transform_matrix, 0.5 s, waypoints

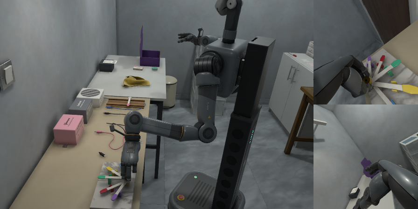R 506 -375 385, 88 40 -26, 43 -90 10, 96, tips 17 -13 122, 29 106 123, 6 107 125, -18 107 121. L 179 660 74, 0 0 -100, 54 -84 0, 20, tips 17 -28 123, 25 -65 124, 6 -65 124, -13 -42 56. Camera -318 1295 818, 45 -76 -46, -85 -53 5
right matrix: 0.191 0.434 0.881 0.506 0.196 -0.896 0.399 -0.375 0.962 0.096 -0.256 0.385; gripper: 0.096; thumb: 0.017 -0.013 0.122; index: 0.029 0.106 0.123; middle: 0.006 0.107 0.125; ring: -0.018 0.107 0.121
left matrix: 0.844 0.536 0.000 0.179 0.536 -0.844 0.003 0.660 0.002 -0.003 -1.000 0.074; gripper: 0.020; thumb: 0.017 -0.028 0.123; index: 0.025 -0.065 0.124; middle: 0.006 -0.065 0.124; ring: -0.013 -0.042 0.056

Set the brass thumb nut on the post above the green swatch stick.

right matrix: 0.190 0.434 0.881 0.506 0.196 -0.896 0.399 -0.375 0.962 0.096 -0.255 0.386
left matrix: 0.968 0.253 0.002 0.179 0.253 -0.968 0.002 0.660 0.003 -0.001 -1.000 0.071; gripper: 0.005; thumb: 0.019 -0.046 0.118; index: 0.024 -0.055 0.122; middle: 0.006 -0.056 0.121; ring: -0.013 -0.041 0.057
